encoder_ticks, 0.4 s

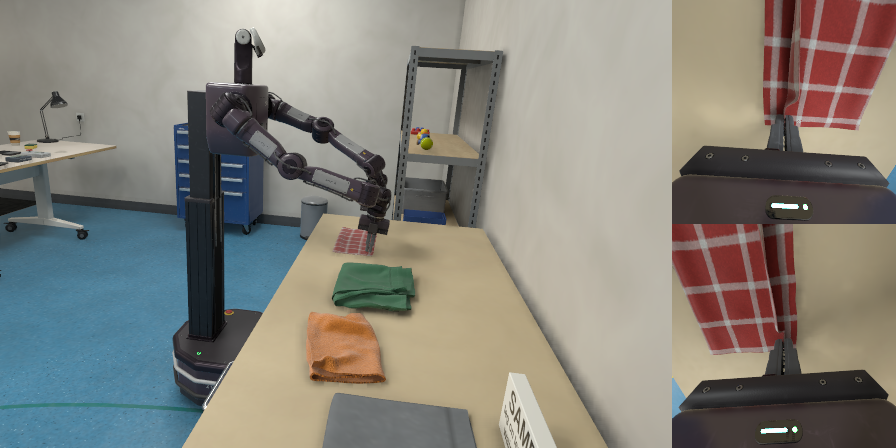R joints 51 5 -5 28 -57 -82 -35, 614 -199 825, -12 1 -99, 99 -1 -12, 2. L joints 76 -8 -128 22 -64 29 40, 605 83 822, -6 0 -100, -100 1 6, 2. Torso joints 796. Base. Camera 668 -1842 1417, -11 95 -29, 99 13 6
2630,2102,1992,2366,1404,1119,1654,2,2916,1952,590,2298,1323,2373,2508,2,796,0,0,2048

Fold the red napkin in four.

2671,2096,1973,2281,1480,1143,1583,3,2902,1902,404,2244,1401,2547,2599,4,796,0,0,2048
